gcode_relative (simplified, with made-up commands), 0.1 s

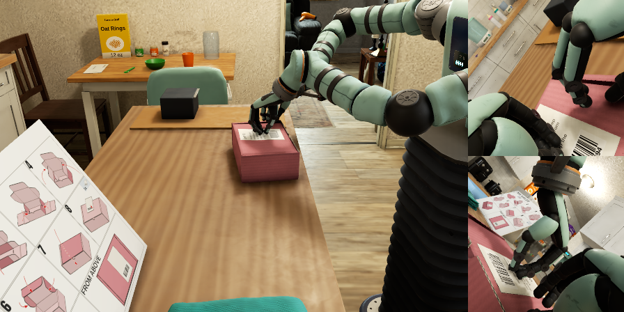R 537 -166 948, 47 35 -81, 64 49 59, 13, tips 13 28 104, 18 54 105, 3 54 105. L 566 -100 944, 1 0 -100, -91 42 -1, 1, tips 13 -34 103, 18 -48 105, 4 -48 105. Base. Camera 746 935 1363, -9 -90 -42, -99 11 -2

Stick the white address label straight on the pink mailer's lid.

T1 G91 G1 X0.0 Y0.0 Z0.0 A0.0 B0.0 C0.0 S20.4
T2 G91 G1 X-10.8 Y0.1 Z-0.7 A0.0 B0.0 C0.0 S3.1
T2 M100 (thumb) -0.5 5.9 0.9
T2 M100 (index) 0.2 -3.6 0.4
T2 M100 (middle) 0.0 -2.1 0.2
